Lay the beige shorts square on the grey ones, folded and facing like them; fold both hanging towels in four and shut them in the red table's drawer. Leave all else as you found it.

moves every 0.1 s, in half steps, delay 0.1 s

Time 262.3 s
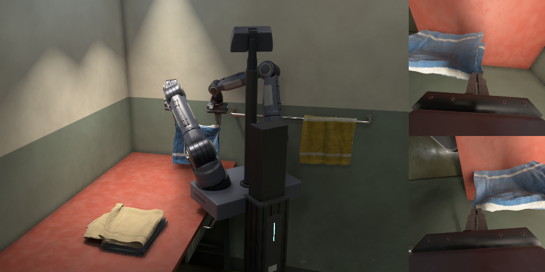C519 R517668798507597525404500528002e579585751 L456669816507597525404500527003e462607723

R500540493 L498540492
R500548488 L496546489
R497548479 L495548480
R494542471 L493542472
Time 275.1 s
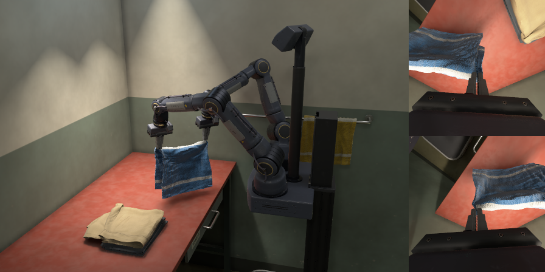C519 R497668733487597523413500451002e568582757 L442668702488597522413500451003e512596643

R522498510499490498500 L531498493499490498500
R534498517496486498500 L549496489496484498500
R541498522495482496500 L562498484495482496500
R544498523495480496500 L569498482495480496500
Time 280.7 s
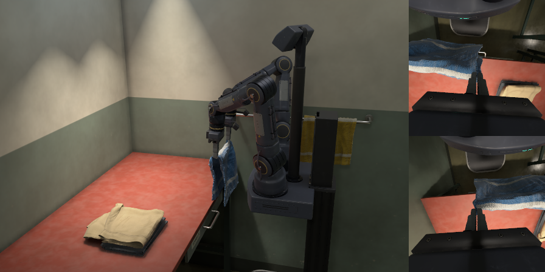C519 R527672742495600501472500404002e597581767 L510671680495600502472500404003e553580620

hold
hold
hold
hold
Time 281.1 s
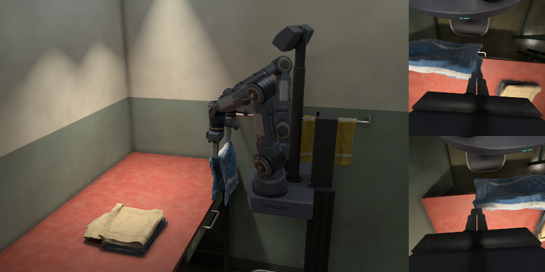C519 R527672742495600501472500404002e597581767 L510671680495600502472500404003e553580620

hold
hold
hold
hold
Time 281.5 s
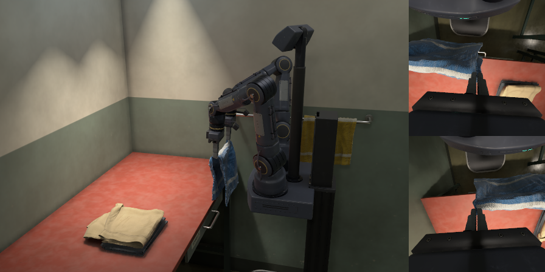C519 R527672742495600501472500404002e597581767 L510671680495600502472500404003e553580620

hold
hold
hold
hold
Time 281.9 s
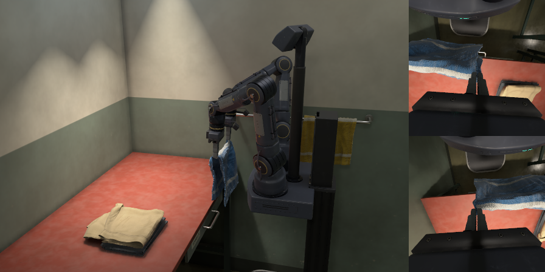C519 R527672742495600501472500404002e597581767 L510671680495600502472500404003e553580620

hold
hold
hold
hold
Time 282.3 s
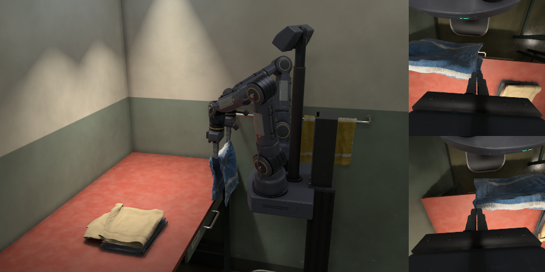C519 R527672742495600501472500404002e597581767 L510671680495600502472500404003e553580620

hold
hold
R512506497501498497500 L513508495499498498500
R524516493 L524516493
R525528492499500498500 L526528494499500498500
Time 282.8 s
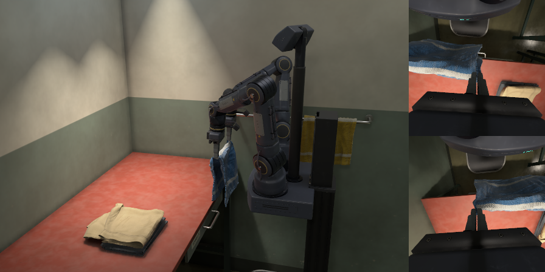C519 R529673741496600501473500404002e597581767 L512673679496600501473500404003e553580620

R522540494499500498500 L522540494
R512552497 L511552496
R506558499 L503558498
R502556499 L502556499
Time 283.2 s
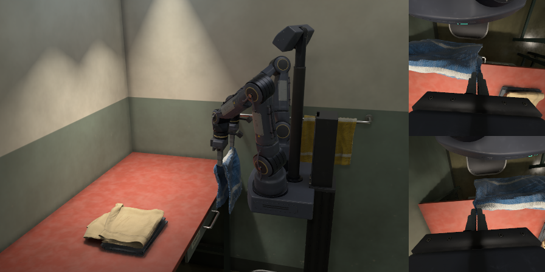C519 R532684740497600501472500404002e593581767 L514684679496600501472500404003e549580623

R500554500 L502554499
R494546501 L494546501499500498500
R484538505499500498500 L482538506
R467532511498500497500 L464532510501498497500
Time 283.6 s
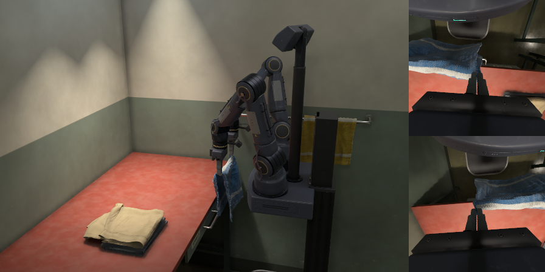C519 R530694741497600501472500404002e582582767 L513694679497600500472500404003e542581630

R452528513 L452530513501498497500
R445526514501500497500 L446526516499500498500
R446524516501500497500 L446522516499500498500
R448520515 L448520515
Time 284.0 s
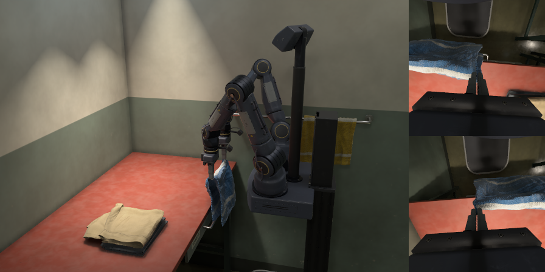C519 R519700744500600500472500404002e569585767 L501700682500600500472500404003e531584638

R450518514 L450518514
R451516515 L452516513
R451514515 L450514514
R448514515 L448514515
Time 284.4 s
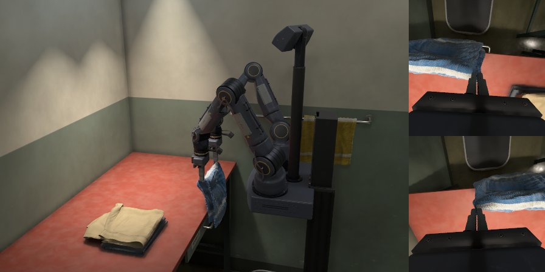C519 R508704747500600500472500404002e559590768 L490704686500600500472500404003e523588643

R450514514 L448514515
R448514515 L448514515
R448514515 L450514514
R448516515 L450516514500500500500
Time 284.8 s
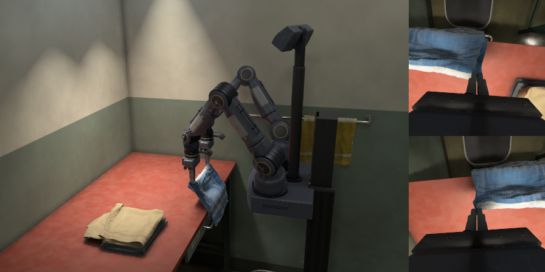C519 R497708750500600500472500404002e551595768 L479707689500600500472500404003e516593647

R452518513 L452518513
R452518513500498500500 L451518515
R453518514 L453520514
R453520514499500498500 L453522514499500498500
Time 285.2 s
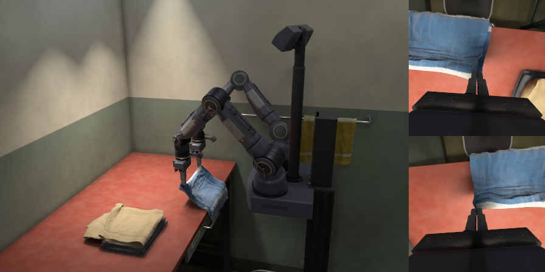C519 R486712754501600500473500404002e542601769 L468712692501600500472500404003e509600651

R453522512 L454520513
R452522513 L452522513
R453522514500500500500 L452522513500498500500
R453522514 L453524514
